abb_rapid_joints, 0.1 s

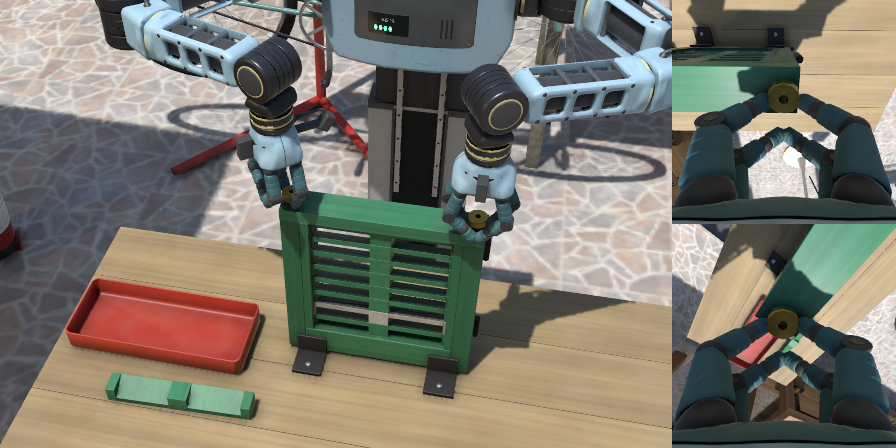R joints 93 43 -84 106 -86 97 -153, 456 -147 1100, 0 0 -100, 80 60 0, 22, tips 18 -20 130, 19 18 131, -19 5 126, -19 -5 126. L joints 94 42 -86 103 -86 95 151, 467 143 1100, 1 -1 -100, 1 100 -1, 21, tips 19 18 130, 19 -19 131, -19 -5 126, -19 5 126. Torso joints 781. Base. Camera 1393 150 1987, -70 -16 -69, -21 98 -2
T_ROB_R: MoveAbsJ [93.2,43.1,-84.4,105.9,-85.6,96.7,-153.5], vmax, fine, tool0;
T_ROB_R: g_MoveTo 22.2;
T_ROB_R: Set_thumb [18.4,-20.1,130.2];
T_ROB_R: Set_index [18.6,18.3,130.7];
T_ROB_R: Set_middle [-18.6,5.0,126.1];
T_ROB_R: Set_ring [-18.6,-5.1,126.1];
T_ROB_L: MoveAbsJ [94.4,41.9,-85.9,103.4,-85.6,95.4,151.4], vmax, fine, tool0;
T_ROB_L: g_MoveTo 21.1;
T_ROB_L: Set_thumb [18.9,18.3,130.0];
T_ROB_L: Set_index [18.6,-19.0,130.6];
T_ROB_L: Set_middle [-18.6,-5.1,126.0];
T_ROB_L: Set_ring [-18.6,5.0,126.0];
Set_torso [781.0];
Set_base [0.0,0.0,0.0];

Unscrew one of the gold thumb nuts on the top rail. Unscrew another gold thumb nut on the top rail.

T_ROB_R: MoveAbsJ [93.4,43.9,-84.3,107.4,-85.2,96.7,-140.3], vmax, fine, tool0;
T_ROB_R: g_MoveTo 26.0;
T_ROB_R: Set_thumb [18.4,-23.1,130.2];
T_ROB_R: Set_index [18.6,21.4,130.7];
T_ROB_R: Set_middle [-18.6,9.0,126.1];
T_ROB_R: Set_ring [-18.6,-9.1,126.1];
T_ROB_L: MoveAbsJ [94.3,41.3,-85.7,103.8,-85.6,96.0,140.0], vmax, fine, tool0;
T_ROB_L: g_MoveTo 24.2;
T_ROB_L: Set_thumb [18.9,21.3,130.0];
T_ROB_L: Set_index [18.6,-21.0,130.6];
T_ROB_L: Set_middle [-18.6,-9.1,126.0];
T_ROB_L: Set_ring [-18.6,8.9,126.0];
